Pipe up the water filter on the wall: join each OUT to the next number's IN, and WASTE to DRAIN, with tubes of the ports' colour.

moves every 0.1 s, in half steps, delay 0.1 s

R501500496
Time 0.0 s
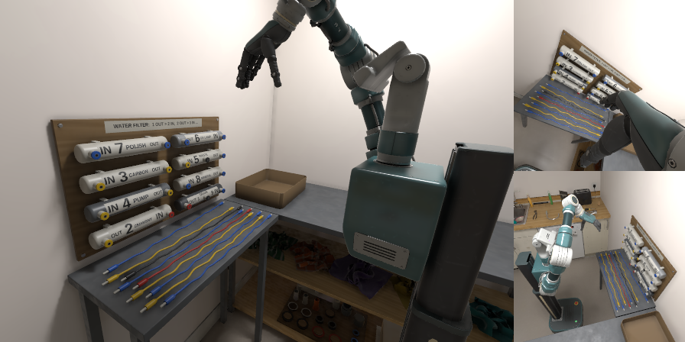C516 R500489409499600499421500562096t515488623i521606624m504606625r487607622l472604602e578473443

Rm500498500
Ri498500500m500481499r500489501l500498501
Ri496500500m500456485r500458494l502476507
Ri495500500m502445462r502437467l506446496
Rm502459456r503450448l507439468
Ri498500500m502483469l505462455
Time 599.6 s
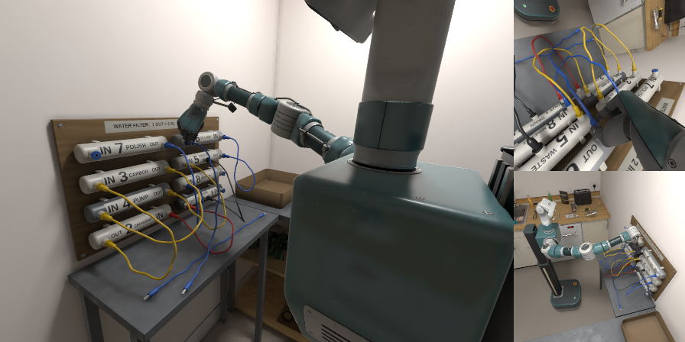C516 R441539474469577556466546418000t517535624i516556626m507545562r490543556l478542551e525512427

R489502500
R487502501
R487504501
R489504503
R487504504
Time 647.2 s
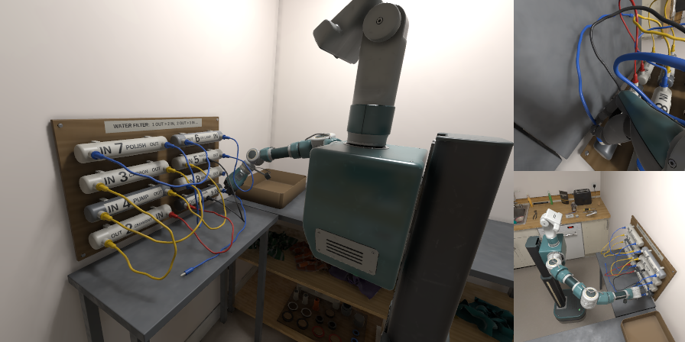C516 R474608522458575552455532417000t517537625i517552626m506544564r490543558l478541552e569539481

R474492505t502532486i506470484m500501499r500500499
R473494507t502531486r500501499l500500499
R472496508
R473494509
Ri506470484
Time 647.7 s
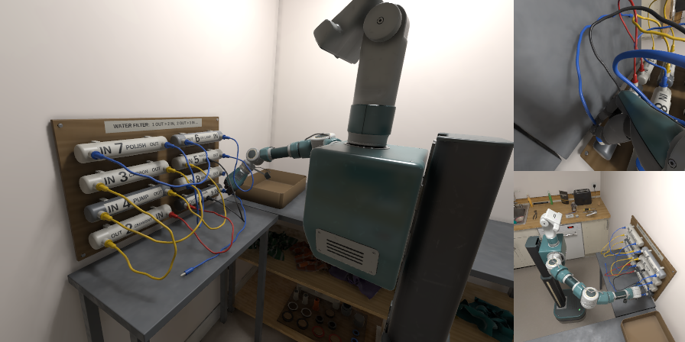C516 R474608522459575552455532417000t517537625i517552626m506545563r490543557l478541551e568539481

hold
R472492508
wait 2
R473492509
R474490511
R473490512
R470492512
R469496511
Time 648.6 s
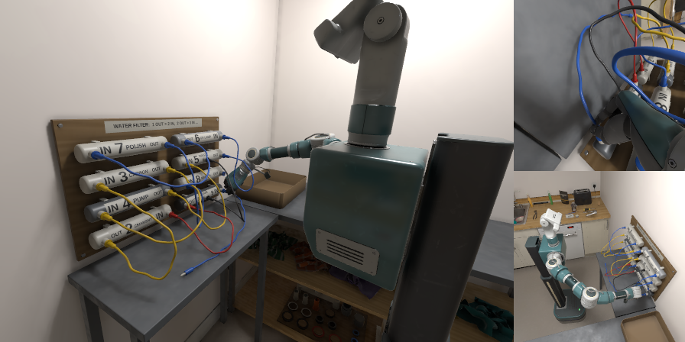C516 R474607523458575552455532417000t517537625i517552626m506545563r490543556l478541551e568539481

R470496509r500500499
R474494508
hold
hold
R473494507
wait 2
R481494507t502528488i505474487r500500501
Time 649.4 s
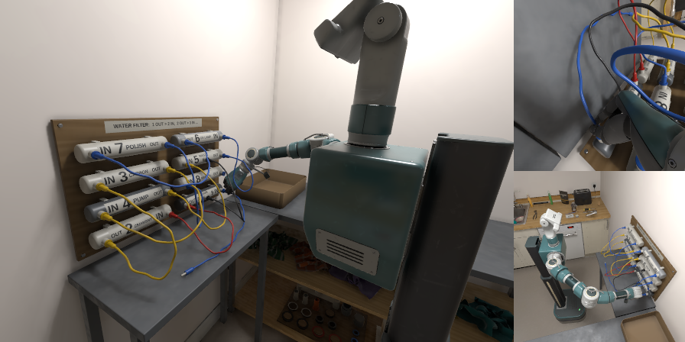C516 R473607523459575552455532417000t517537625i517551626m506545563r490543556l478541551e567539481

R490492504t500514494i502489494m500499504r500499502l501498502
R496492504t499497499i499507499m500498508r500499505l500499504
R499490504t498491500i498513500m500500508r500498505l501499505
R506480500t498489500i498513499m500500506l500499504
R521474496t498490500i498511499m500500502r500500502l500500502e523484503
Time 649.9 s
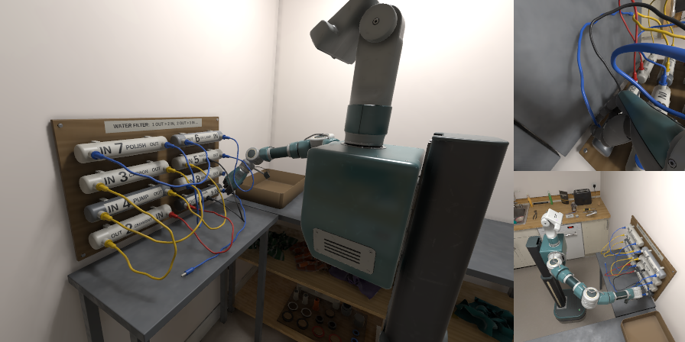C516 R472606524457574552455532417005t516532624i516561625m506544571r490541561l478540556e569539481

R543470495t499497500i499503500m500500502r500500502l500500502e540480501
R558470500m500500502
R575474506t500502500i500498501r500500502l501500502
R589480506499502499500r500500502
R598480495496510499500
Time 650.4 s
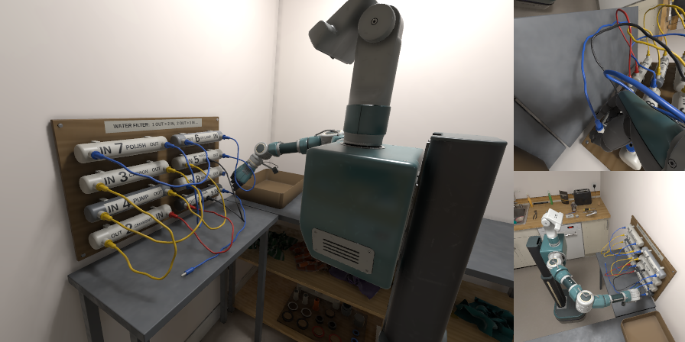C516 R485600525457574552454532417013t515527624i515567625m507544574r490541564l478540558e582535481

R597474479492520497500i500499500r500499501
R590466464487528496500r500499501
R579460452485534495500l500499501
R566460442482536495500
R556464432482536495500
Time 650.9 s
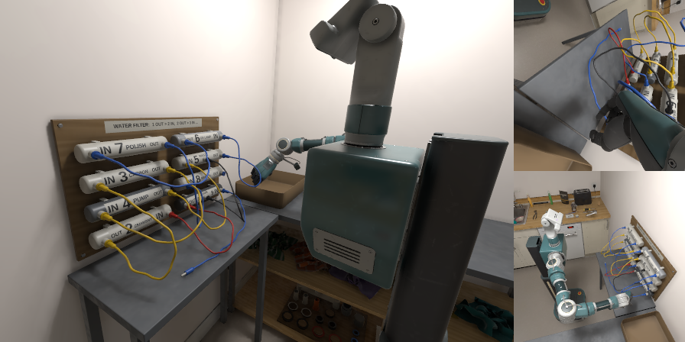C516 R510592518469579553439526425012t515528624i515566626m507544575r490540566l479539559e607534475

R544468424483534494500
R533472419482534493500
R520478411479534493500
R512482405478534491500
R502488401479532490500
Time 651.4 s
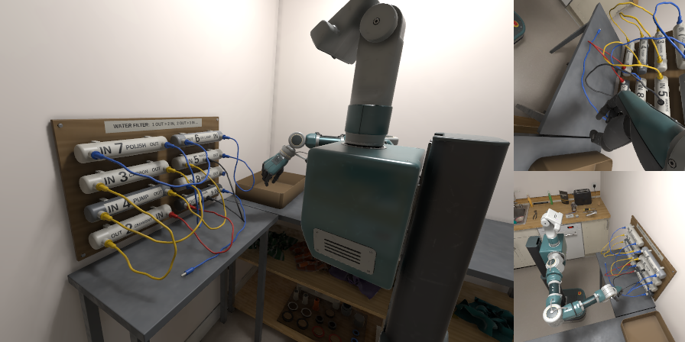C516 R521585498489588546419519444012t515528624i515565626m507544575r490540566l479539560e621536468

R493492401478532491500
R488496401476530490500
R485500401475530491500
R478502402476530492500e470482515
R475504402475532494500e461478518
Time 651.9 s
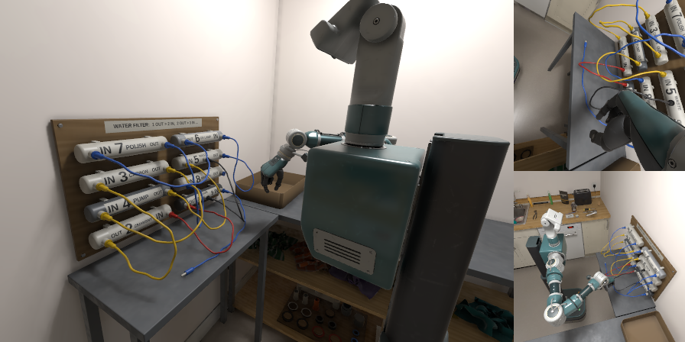C516 R520583472507596527407517466012t515528624i515565626m507544575r490540566l479539560e618535469

R469508405475532494500e457480522
R466514407473530495500e449484522
R461518413473530498500e442482520
R458520416475530500500
R453524420474532502500
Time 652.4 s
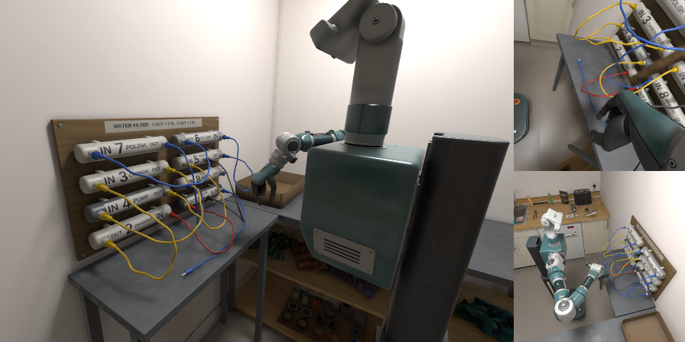C516 R511586446515599501402515489012t515528624i515565626m507544575r490540566l479539560e604529475

R451528425474532502500
R445532434476532504500
R440536438476532507500
R436540442476532509500
R432544446477532511500e425534506
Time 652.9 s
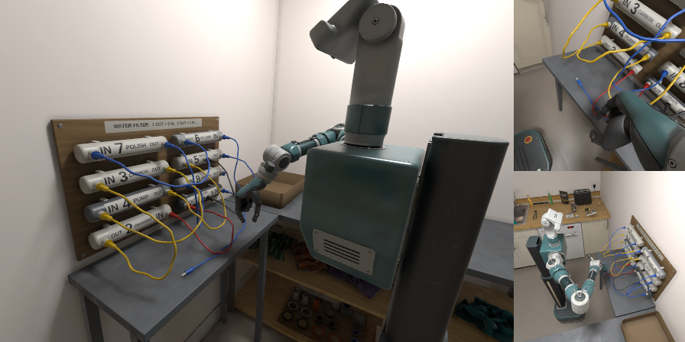C516 R496594427509596475402513514012t515528624i515565626m507544575r490540566l479539560e584530480

R429548452480532511500
R426552458481532512500
R426552463483532514500
R428552469484530515500
R435546476488526514500
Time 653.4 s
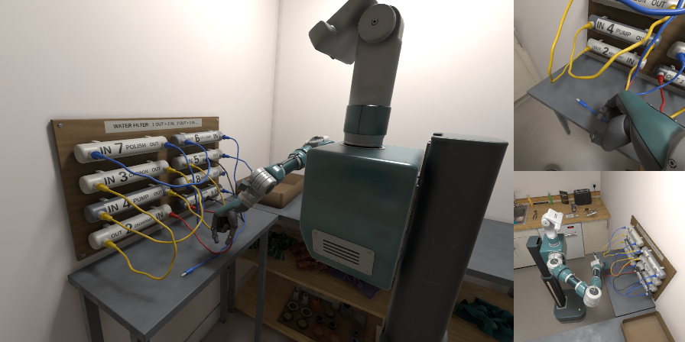C516 R476607415489590457408508540012t515528624i515565626m506544575r490540566l479539560e563544480

R445540483491522511500
R458532491494514508500
R470524495497508506500
R484512498
R496504499500502500500e496498499
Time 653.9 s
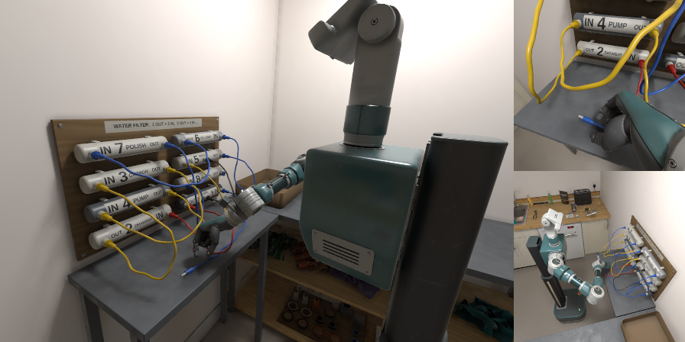C516 R462617411474585453415504553012t515528624i515565626m506544575r490540566l479539560e554560475

R501498499500502500500e499492501
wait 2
R500500497
hold
R500502497
hold
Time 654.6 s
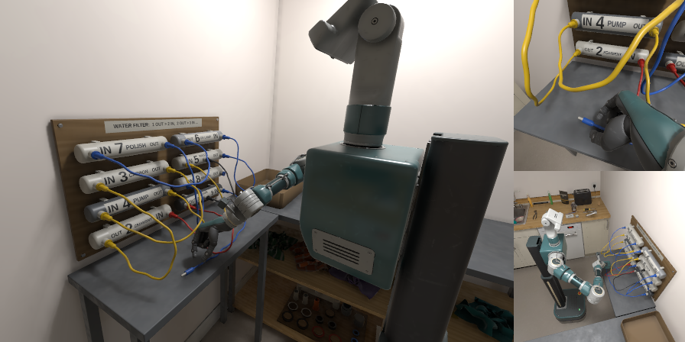C516 R461618411474584453416504554012t515528624i515565626m506544575r490540566l479539560e553559475

hold
hold
R487506490503506503500
R476516481504512507500
R471528478504512507500
R473536481503512506500
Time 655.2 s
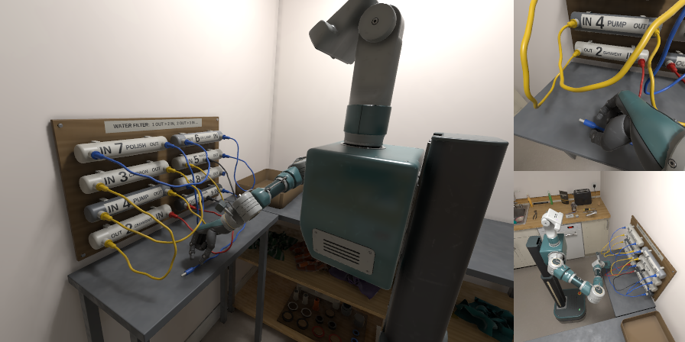C516 R458620410470585456418501558012t515528624i515565626m506544575r490540566l479539560e551563473

R483534488503508503500
R496528493
R501516499
hold
hold
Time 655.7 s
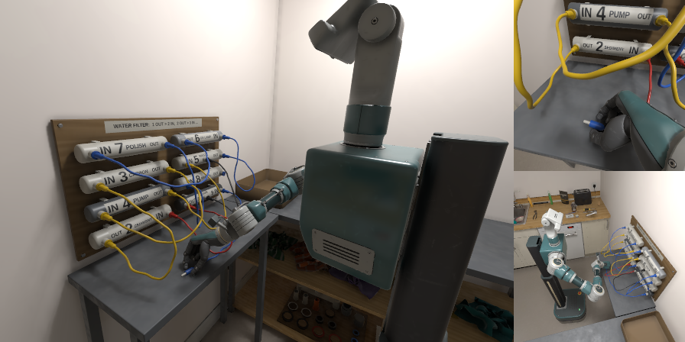C516 R455627407465584459422498562011t516529624i515565626m506544575r490540566l479539560e548571469

hold
Rt499503500i501495500
Ri500495500
Rt499504500i500494500
Rt498504500i500494500
Rt499504500i501494500
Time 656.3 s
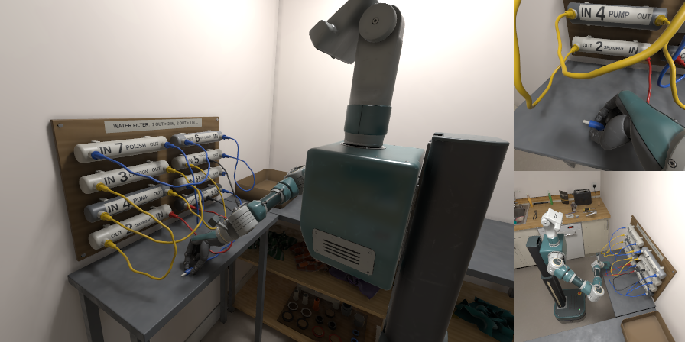C516 R454627408465584459422498562006t516531624i516560626m506544575r490540566l479539560e548571469

Rt499504500i501493500
Rt499502500i501496499
Rt499506498i501492497m500500498r500500499l500501499
Rt500510497i502488495m500500497r500500497l501500497
Rt500513496i502490495m500500497l501500497
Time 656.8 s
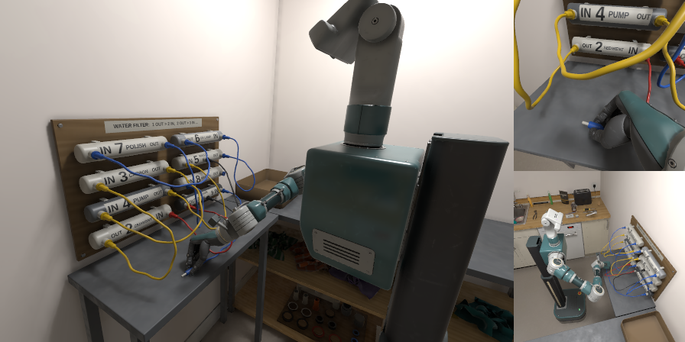C516 R454627408465584459422498562003t517531625i516555626m506544574r490540565l479539559e548571469

Rt499512496m500500497r500500497l501500497
Rm500500497r500500497l501500497
Rm500500497
Ri501489496m500500497r500500497l500500498
hold
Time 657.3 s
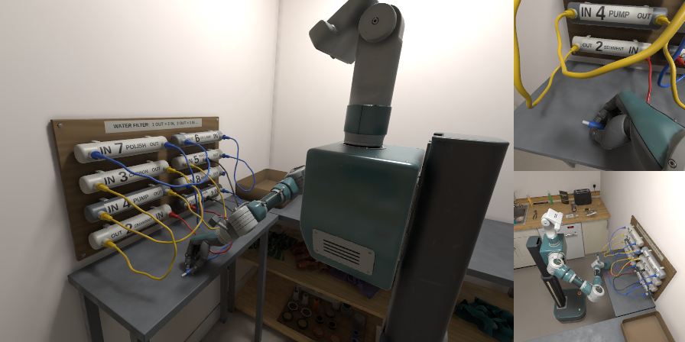C516 R455627407465584459422498562003t517533624i517556626m507544569r491540561l480539555e548571469

Rm500500497r499500497l500501498
hold
Rt500511497m500500497r500501498l500501498
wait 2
Rt500510497i502490496m500501498r499501499l500501499
R500502497
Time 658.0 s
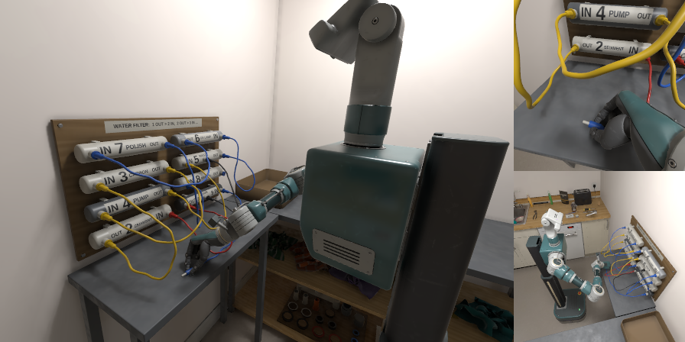C516 R455627407465584459422498562003t517533624i516556625m507545564r490541557l479541551e548571469

R500498497r499502499
R501496499t500509498i501491497l500501500e497492503
Rt500507498i501492498
R501496499t500505499i500495499m500499501r500501501l500500501
Rt500504499i500496499m500499503r500500502l501499502
